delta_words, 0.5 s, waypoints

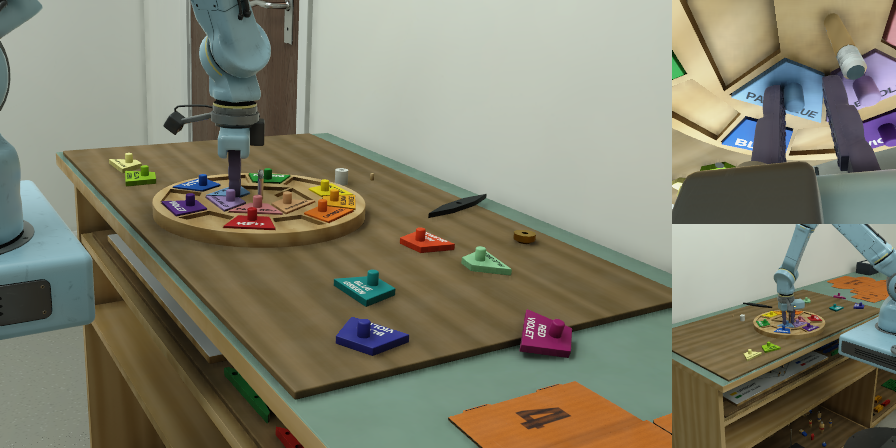R -138 320 1169, 0 100 0, 9 0 -100, 25. Base. Camera 1126, 1 31 95, 100 -4 0

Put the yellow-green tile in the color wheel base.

R left 38 up 42 away 27 ccw 18 B500500500
